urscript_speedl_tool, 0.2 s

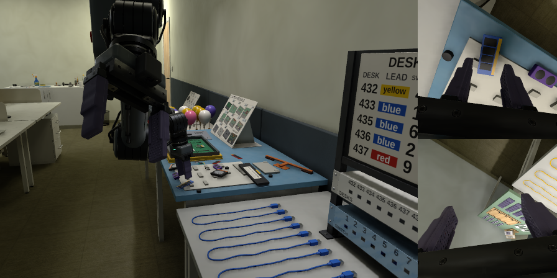R -102 101 380, 8 74 -67, 61 49 62, 94. L -90 434 1135, 15 99 1, -57 8 82, 42. Base. Camera 490, 0 25 97, 100 -1 0

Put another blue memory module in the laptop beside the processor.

speedl(in_tool([0.000, 0.000, 0.000, 0.00, 0.00, 0.00]), a=5) # right
rq_move(0) # right
speedl(in_tool([0.014, 0.006, 0.062, -0.01, -0.13, 0.01]), a=5) # left
rq_move(141) # left
set_base([0.000, 0.000, 0.00])
